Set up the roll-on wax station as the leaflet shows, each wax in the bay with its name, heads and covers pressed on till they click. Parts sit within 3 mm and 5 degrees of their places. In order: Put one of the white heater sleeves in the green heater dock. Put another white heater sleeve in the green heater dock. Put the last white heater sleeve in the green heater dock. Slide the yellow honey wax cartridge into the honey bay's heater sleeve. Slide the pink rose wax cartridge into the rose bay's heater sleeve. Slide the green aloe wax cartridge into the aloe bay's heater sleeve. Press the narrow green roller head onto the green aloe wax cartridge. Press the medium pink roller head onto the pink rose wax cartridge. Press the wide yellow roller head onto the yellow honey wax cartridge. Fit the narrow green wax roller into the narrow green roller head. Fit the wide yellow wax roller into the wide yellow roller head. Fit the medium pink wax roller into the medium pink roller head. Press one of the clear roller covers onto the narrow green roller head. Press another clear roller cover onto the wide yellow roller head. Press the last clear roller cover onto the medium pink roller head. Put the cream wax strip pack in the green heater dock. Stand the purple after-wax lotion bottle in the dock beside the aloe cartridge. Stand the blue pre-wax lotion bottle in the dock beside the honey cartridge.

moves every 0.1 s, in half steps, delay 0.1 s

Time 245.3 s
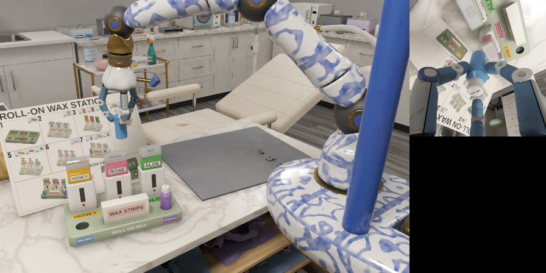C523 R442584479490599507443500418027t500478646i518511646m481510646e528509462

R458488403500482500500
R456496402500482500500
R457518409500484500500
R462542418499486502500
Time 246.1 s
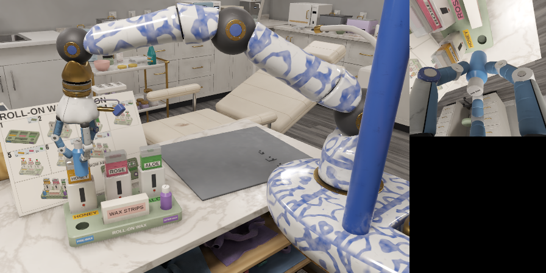C523 R426596444489599505462500408027t500478646i518510646m481511646e513525448

R491606500
R491600500
R493584501
R495562502
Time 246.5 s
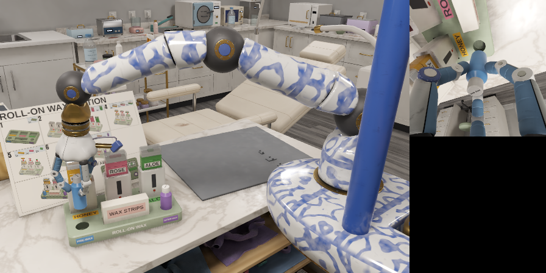C523 R423617443489599504462500407027t500478646i518510646m481511646e509535447

R499532502
R500512500
Ri493496497m507495497
Rt500505498i495497498m505497498
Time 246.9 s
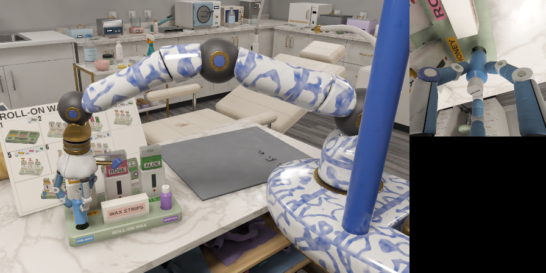C523 R422626443488599504462500407027t500478646i518510646m481511646e507539447

hold
R504504502502500501500
R505510502503500503500m505496498
R504516502503500503500
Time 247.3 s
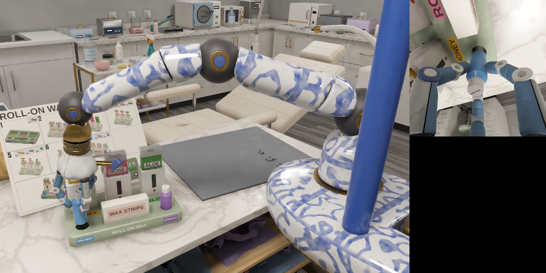C523 R423626444488599505462500407028t500477646i518510646m481511646e507539447

R500518500
R500522500
R500522500
R500522500
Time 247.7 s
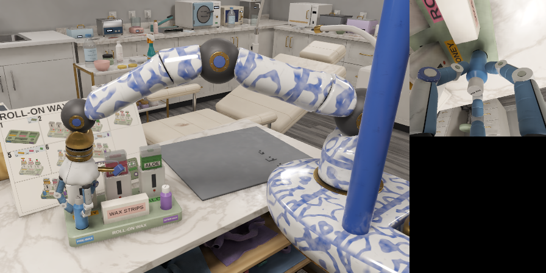C523 R423631444487599506462501407028t500477646i518511646m481511646e507540447

R500522500
R500514500
hold
hold
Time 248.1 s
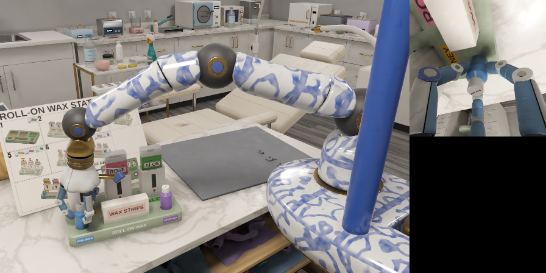C523 R423635444487599506462501407028t500477646i518511646m481511646e506542447

Rt500504498i496498498m504497498
Rt500501500i499499500m501499500
R502500501t500499500i501500500m499500500
Rt500499500i501501500m499501500
Rt500498500i502501500m498501500
R500500500t500498500i502501500m498501500
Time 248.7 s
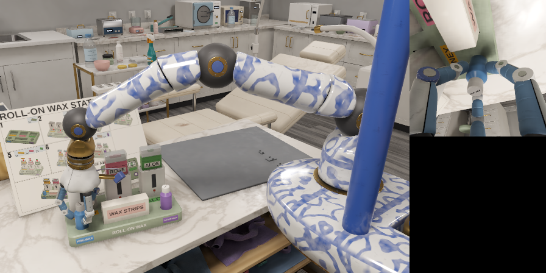C523 R423635444486599506462500407030t500476646i519511646m479511647e506542447

Rt500494500i506503500m495503500
Rt500490500i510505500m491505500
Rt500492500i509505500
hold
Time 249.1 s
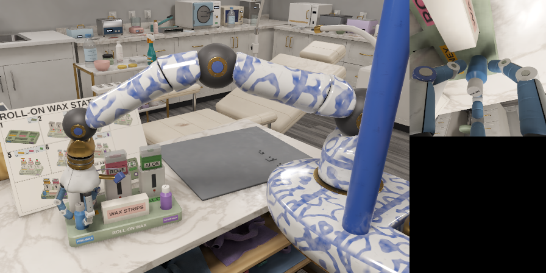C523 R423635444486599506462501407042t500470646i524514646m475514647e506542447

hold
Rt500499500
R500494500
R502474496
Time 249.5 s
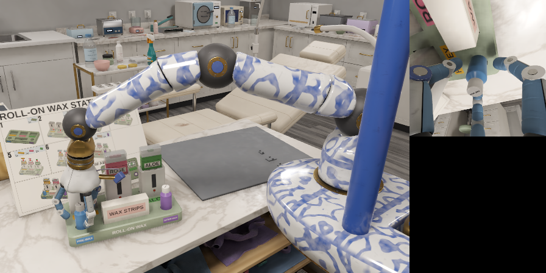C523 R423635444486599506462501407053t500465646i530517646m470517647e506542447

R505448493
R510424487
R515408480501500498500
R518400475
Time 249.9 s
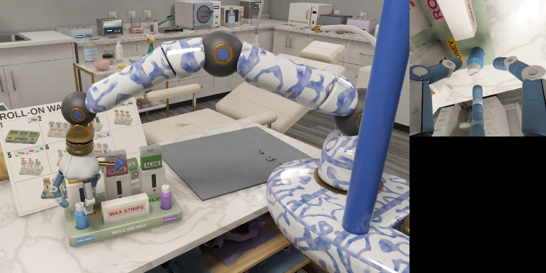C523 R425620441486599506462501407054t500465646i530517646m470517647e510532446

R520400474
R521400472
R524400471
R524404471
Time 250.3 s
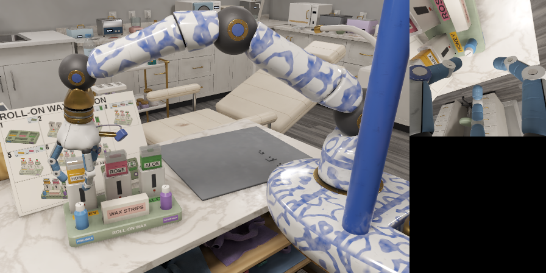C523 R429599435486599506462501407054t500465646i530517646m470517647e516521443

R522410470
R518442475
R513474481
R508494491
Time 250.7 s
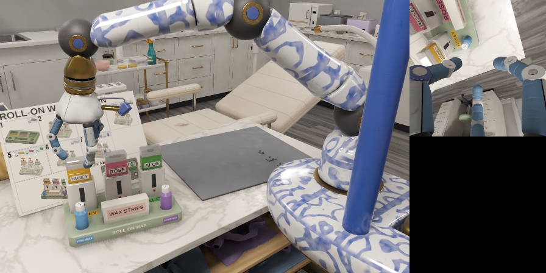C523 R433586430487599506462501407054t500465646i530517646m470517647e520515441

R503498497
hold
hold
hold
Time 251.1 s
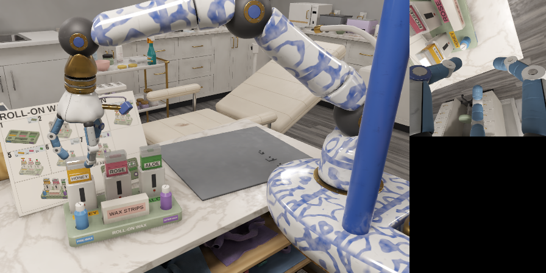C523 R433586430487599506462501407054t500465646i530517646m470517647e521514441

hold
hold
hold
hold
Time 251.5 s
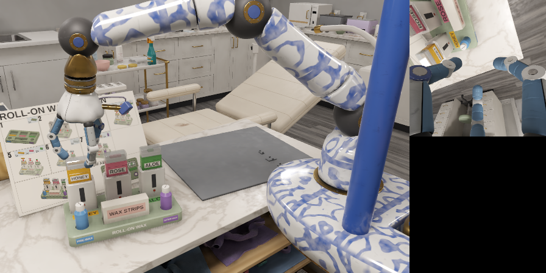C523 R433586430487599506462501407054t500465646i530517646m470517647e521515441

hold
hold
hold
hold
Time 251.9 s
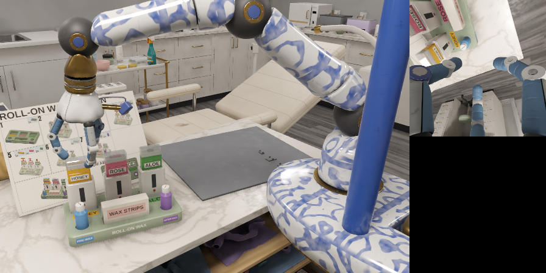C523 R433586430487599506462501407054t500465646i530517646m470517647e521515441

done
